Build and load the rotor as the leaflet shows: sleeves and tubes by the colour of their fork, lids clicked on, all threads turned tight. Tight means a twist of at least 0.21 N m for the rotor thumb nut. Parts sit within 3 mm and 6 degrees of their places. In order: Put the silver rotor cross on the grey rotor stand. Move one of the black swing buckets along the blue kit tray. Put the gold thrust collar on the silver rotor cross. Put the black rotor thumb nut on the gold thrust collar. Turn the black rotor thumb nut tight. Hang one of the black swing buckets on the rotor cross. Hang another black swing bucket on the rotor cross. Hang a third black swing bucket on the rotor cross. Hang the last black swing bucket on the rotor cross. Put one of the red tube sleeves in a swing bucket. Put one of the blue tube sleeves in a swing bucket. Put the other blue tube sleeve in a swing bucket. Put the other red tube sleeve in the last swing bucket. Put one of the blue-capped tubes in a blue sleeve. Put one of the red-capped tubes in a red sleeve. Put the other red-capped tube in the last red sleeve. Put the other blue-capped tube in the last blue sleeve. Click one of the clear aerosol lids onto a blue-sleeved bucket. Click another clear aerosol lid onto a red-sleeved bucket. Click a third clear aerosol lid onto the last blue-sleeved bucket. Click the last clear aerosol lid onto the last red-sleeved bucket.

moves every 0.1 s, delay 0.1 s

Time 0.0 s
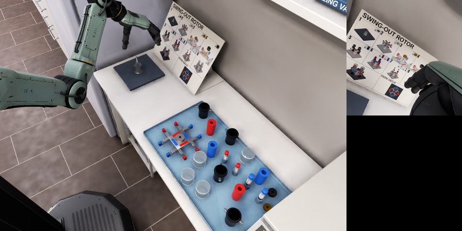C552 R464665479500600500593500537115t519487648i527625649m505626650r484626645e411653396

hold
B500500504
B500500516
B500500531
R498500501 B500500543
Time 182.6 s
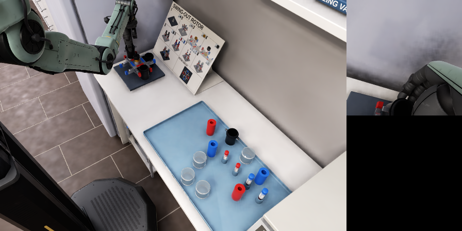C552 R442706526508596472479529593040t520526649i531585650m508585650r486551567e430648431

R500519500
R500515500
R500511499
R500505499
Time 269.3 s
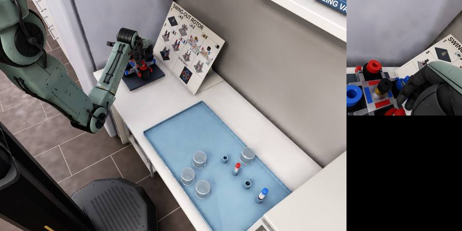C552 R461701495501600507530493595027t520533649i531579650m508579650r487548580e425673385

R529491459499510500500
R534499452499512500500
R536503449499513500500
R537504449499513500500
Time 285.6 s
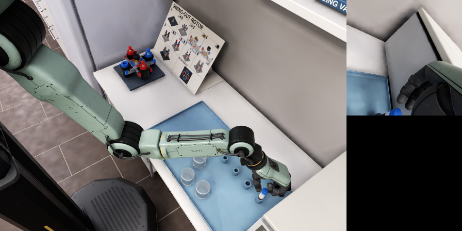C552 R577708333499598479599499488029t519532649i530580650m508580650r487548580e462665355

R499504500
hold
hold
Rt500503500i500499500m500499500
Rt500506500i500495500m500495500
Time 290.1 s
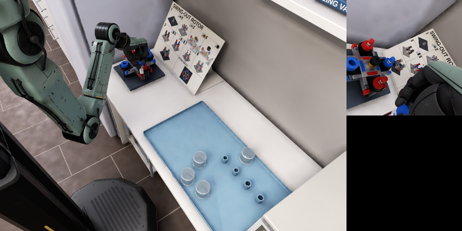C552 R459686473521598493537498593010t520542648i531572650m508570649r487551567e420675375

R461496548501487500500
R463497546500488500500
R466497542500489501500
R474501531501491501500
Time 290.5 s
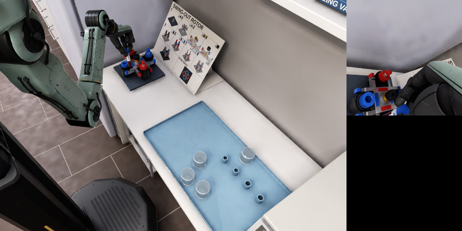C552 R441684495522598497518499598010t520542648i531572650m508570649r487551567e419671393

R483505519501494501500
R492504509
hold
hold
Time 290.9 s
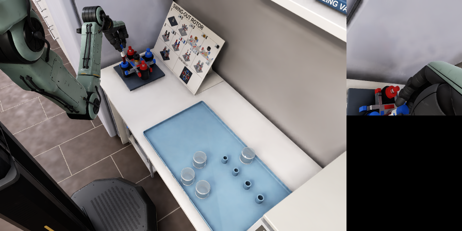C552 R436686501521598498513499599010t520542648i531572650m508570649r487551567e418670396

hold
R501502498505500502500
R501504497509500504500
R501510497507500503500
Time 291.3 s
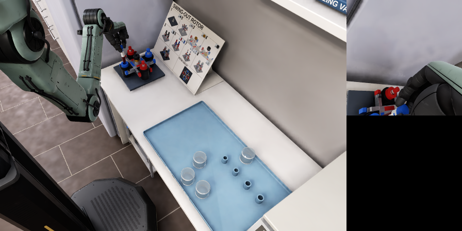C552 R436687500518598505513492599010t520542648i531572650m508570649r487551567e419672391

R501517499
R500524500
R500526501
R500526500
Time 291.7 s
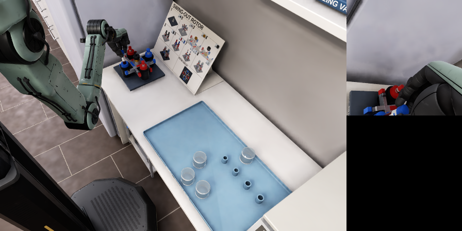C552 R436697500517598507513491599010t520542648i531572650m508570650r487551567e418673386

R500523499
R500519500
R500515500
R500508500
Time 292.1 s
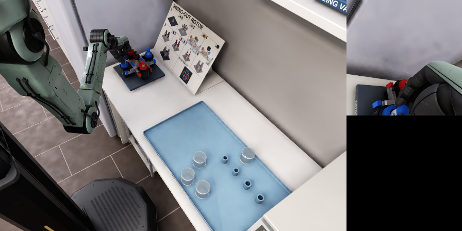C552 R437705500517598507513490599010t520542648i531572650m508570650r487551567e418674383

R500503500
hold
hold
Rt500505499i500497499m500498499
Rt500501500i500499500m500499500
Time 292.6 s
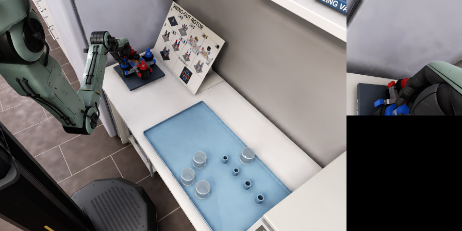C552 R437706500517598507513490599010t519542648i531572650m508570650r487551567e418674383

Rt500499500i500501500m500501500
hold
Rt500499500i500501500m500501500
Rt500499500i500502500m500502500
Rt500495500i499505500m500506500r500500501
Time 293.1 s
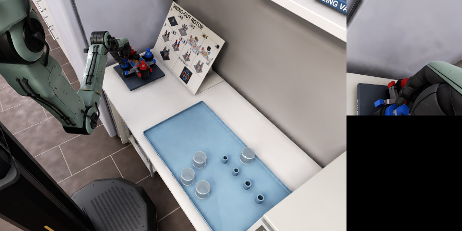C552 R437706500517598507513490599014t519540649i531574650m508572650r487551567e418674383

Rt500492500i500508500m500509500r500498506
Rt500489500i500509500m500510500r500499506
Rt500489500i500510500m500510500r500499507
Rt500489500i500510500m500510500r500499506
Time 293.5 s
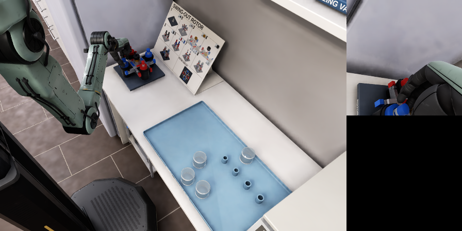C552 R437706500517598507513490599034t519530649i531583650m508583650r487550573e418674383

Rt500489500i500510500m500511500r500499505
Rt500490500i500510500m500510500r500499503
hold
hold
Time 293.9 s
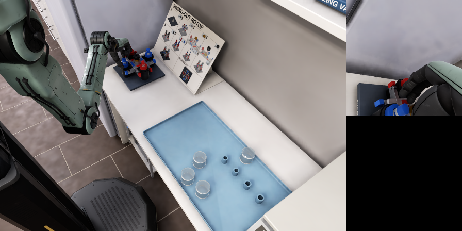C552 R437706500517598507513490599062t519516649i531597650m508597650r487548579e418674383

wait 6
R500499500
R500494500
R500485500
R506478495500501501500
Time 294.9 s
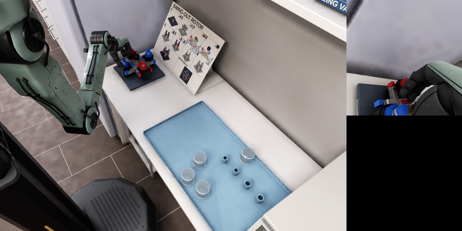C552 R437705500517598508513490599063t519515649i531598650m508598650r487548579e418674383

R516474485500504501500
R528479474499508501500
R538490466499511501500
R543498461499513501500
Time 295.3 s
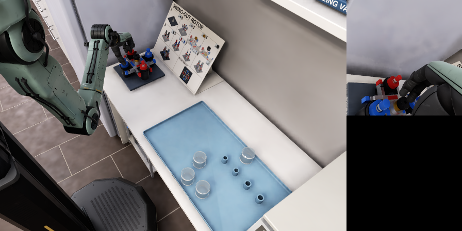C552 R446694492516598506521491597063t519515649i531598650m508598650r487548579e419675379

R544503460499513502500
R544506460499513502500
R544507459500513501500
R544506459500513500500
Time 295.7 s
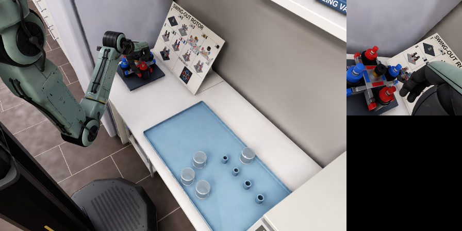C552 R465696474514599503540492591063t519515649i531598650m508598650r487548579e419676369

R544506459499513501500
R544507460499513501500
R544507460499513501500
R544506460500513501500
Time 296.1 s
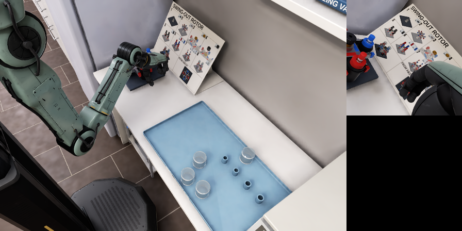C552 R482698459512599501555493583063t519515649i531598650m508598650r487548579e418676365

R544506460500513501500
R544507459500513500500
R545507459500513500500
R545507459499514501500
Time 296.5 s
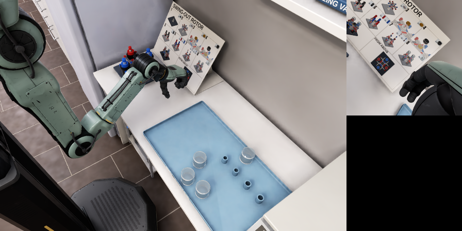C552 R504701438509600500572494569063t519515649i531598650m508598650r487548579e419676364

R544506460499514501500
R544506460500513501500
R545506459500513500500
R545506459500513500500
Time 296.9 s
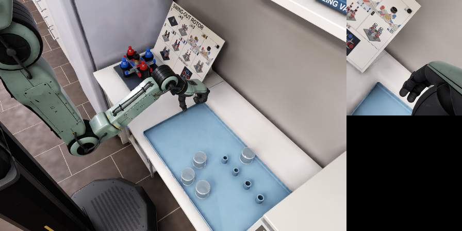C552 R521704423506600499583495555063t519515649i531598650m508598650r487548579e423676366

R544506460500513501500
R545506460501513500500
R545506459501513500500
R544506459500513500500
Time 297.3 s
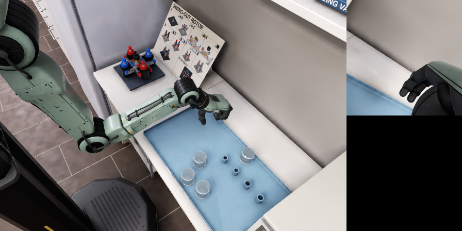C552 R544707403504600499594496535063t519515649i531598650m508598650r487548579e436674367

R545506459500513500500
R543506460500513500500
R541505463501512500500
R535505469501510500500
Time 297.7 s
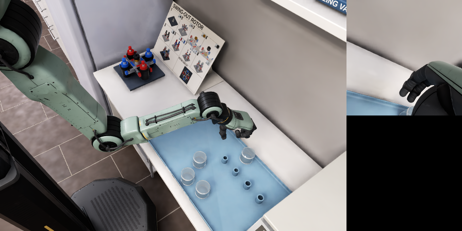C552 R563709385502600500599498516063t519515649i531598650m508598650r487548579e451670365

R527504476500508500500
R517502485499506499500
R507500493
hold
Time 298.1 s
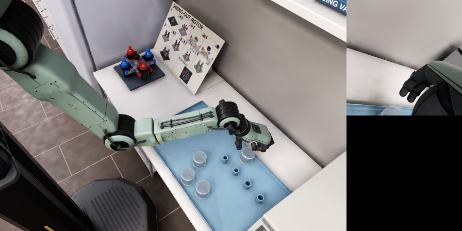C552 R573711376502600500600498506063t519515649i531598650m508598650r487548579e457668364

R500500501
hold
R501508501
R500521501500500501500
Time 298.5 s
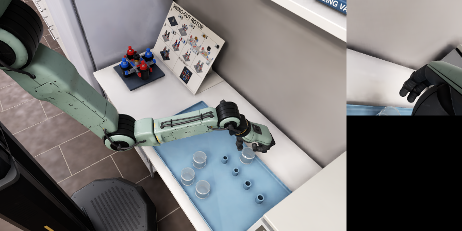C552 R573711376503600500600497506063t519515649i531598650m508598650r487548579e457668364

R499527501
R500526501
R500519501
hold
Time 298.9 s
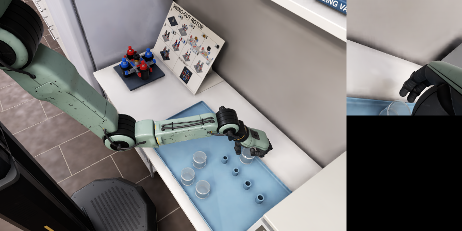C552 R573722377501600500600499506063t519515649i531598650m508598650r487548579e456668364

R500501500
hold
hold
Rt500506500i500497500m500497500
Rt500507500i500495500m500495500
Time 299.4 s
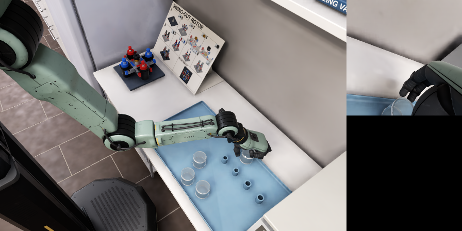C552 R573723377502600500600498506063t519515649i531598650m508597650r487548579e456668364

Ri500495500m500495500
Rt500504500i500494500m500495500
Rt500503500i500494500m500495500
Rt500503500i500494500m500495500
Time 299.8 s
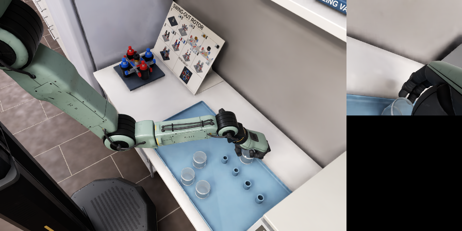C552 R573723377502600500600498506049t519522649i531591650m508591650r487548579e456668364

Rt500499500i500494500m499500500
Rt501505499i500497499m500498499
Rt502516497i499494498m500494498r500501497
Rt502526494i499490497m500489497r500500496
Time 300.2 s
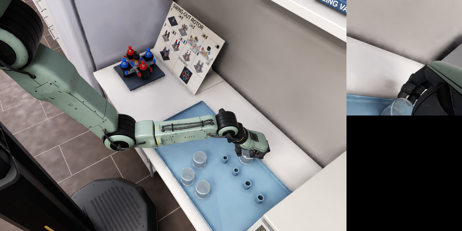C552 R573723377502600500600498506046t519523649i531587650m508589649r487548579e456668364

R497494504500499500500t502525494i499488497
R492482510500497500500t502525495i499487498m500488497r500500497
R484477522500494500500r500500497
R474480536500491500500r500500497
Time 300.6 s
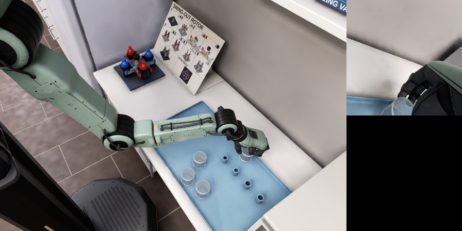C552 R571718380502600500600498509043t519526648i531587650m508588649r487549574e453669365

R467484545500489500500t502524494i498487497m499488497r500501497
R465487548500489501500r500501497
R465489549500488501500
R465490548501488501500r500501497
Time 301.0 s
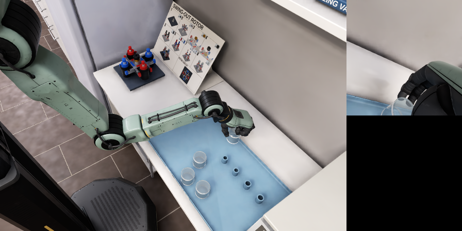C552 R556711399502600500597498525042t519525649i531586650m508588650r487550570e443672369

R465490548501488501500
R464490549500488501500
R465490549500488501500r500501499
R465490548501488501500
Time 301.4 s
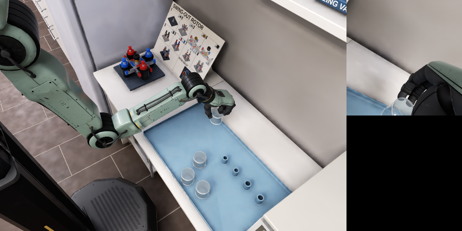C552 R540706421502600500591498542042t519525649i531586650m508588650r487551568e437674371

R465489548501488501500
R465489549501488500500
R465490549501488501500
R465490549500488501500
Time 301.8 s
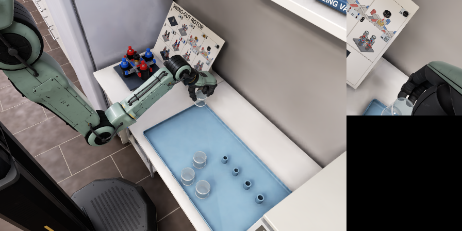C552 R524702442502600501582498558042t519525649i531586650m508588650r487551567e434674375

R465489549500488501500
R465489549501488501500
R465489548501488501500
R465490548501489501500
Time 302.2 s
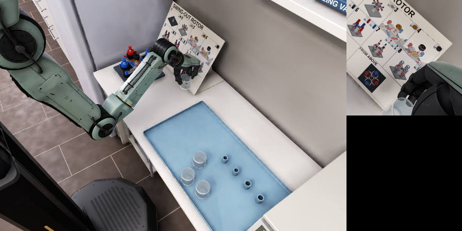C552 R508697463502600501570499572042t519525649i531586650m508588650r487551567e434673382

R466489549501489500500
R465489549501488500500
R465489548501488501500
R466489548500488501500
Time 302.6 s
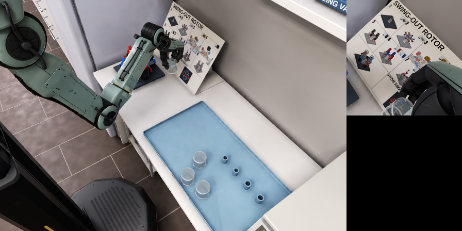C552 R492692485501600501556498583042t519525649i531586650m508588650r487551567e435670392

R465490548500488500500
R465490548501488500500
R466492547501489501500
R468494544501489501500
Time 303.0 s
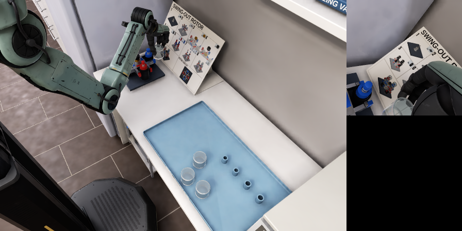C552 R476688506501600501540499592042t519525649i531586650m508588650r487551567e435664406

R475500535501491500500
R484508523501495500500
R492511512501497501500
hold
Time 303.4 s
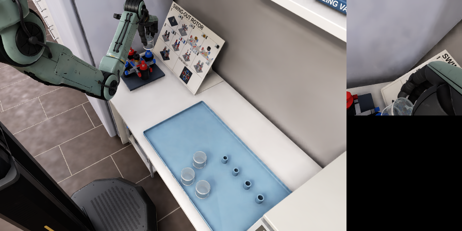C552 R466689520501600501529499596042t519525649i531586650m508588650r487551567e434661413

R500501500501500500500
hold
hold
R500501499
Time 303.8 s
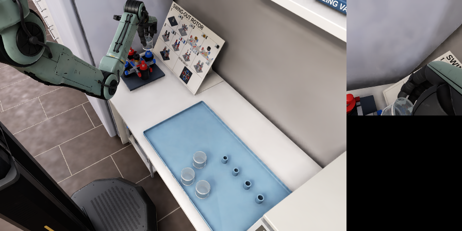C552 R466690520501600502529498596042t519525649i531586650m508588650r487551567e434661412

R500503499500500499500
R500509499
R499515499
R500518500
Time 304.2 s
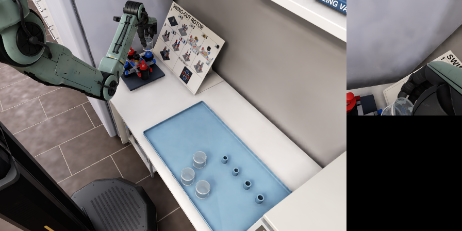C552 R466693520501600502529498596042t519525649i531586650m508588650r487551567e433662411

R500519500
R500517500
R500513499
R500510499
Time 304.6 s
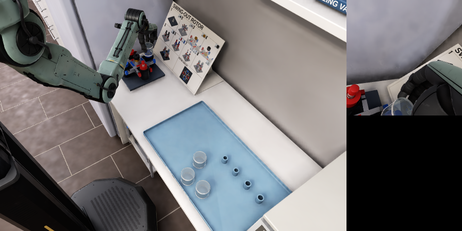C552 R466700520501600501529498596043t519525649i531586650m508588650r487551567e433663410

R500509500
R500508501
R500508500
R501508500
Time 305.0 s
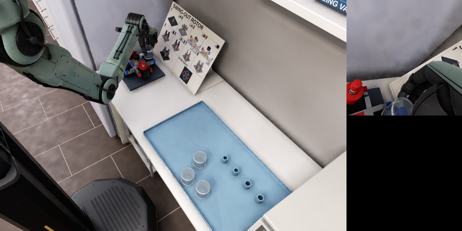C552 R466704520502600502529498596043t519525649i531586650m508588650r487551567e432663409

R501511500
R501514500500500500500
R500517499
hold
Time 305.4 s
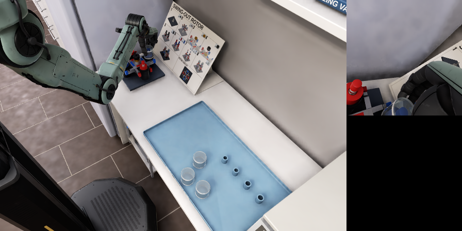C552 R466705520502600503529497596043t519524648i531586650m508587649r487551567e432663409

hold
hold
R500507499t501513498i499494499m500494499
R500501500t500501500i500500501m500499500
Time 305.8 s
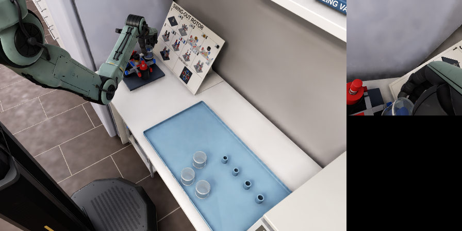C552 R466705520502600503529496596043t519524648i531586650m508587649r487551567e432663409

R500500500499500500500t500499500i500501500m500501500
R500500499
Rt500500499m500501500
R501498500t500499500i500501500m500501500
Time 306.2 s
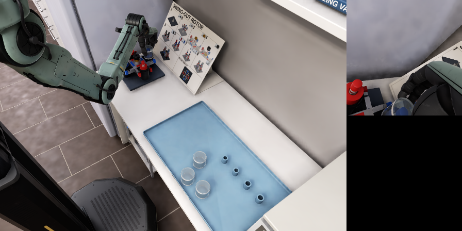C552 R466704520502600502529498596047t519522648i531588650m508589649r487551567e432663409

R501490500t500495500i500505500m500505500r500500501
R501480498500501500500t500493501i500509500m500507500r500498506
R504475487500503500500t500496500r500499506
R508477473500506500500i499503500r500499507
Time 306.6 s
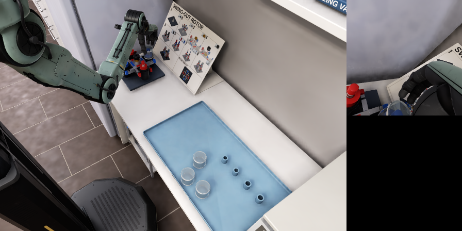C552 R467697518502600502531497595061t519516649i531596650m508596649r487550572e432664408

R513489457500509500500r500499506
R517500446499512500500r500499505
R519506441499513501500r500499503
R519507441499513501500
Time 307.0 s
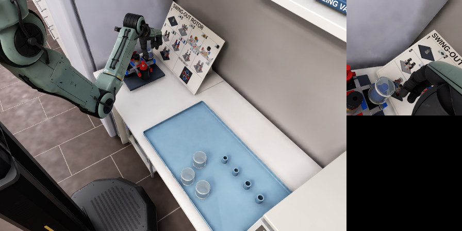C552 R474695496502600502546497589061t519516648i530596650m508596649r487549579e430670393

R519507441499513500500
R518507441499513500500
R518507441499513500500
R519507441499513500500
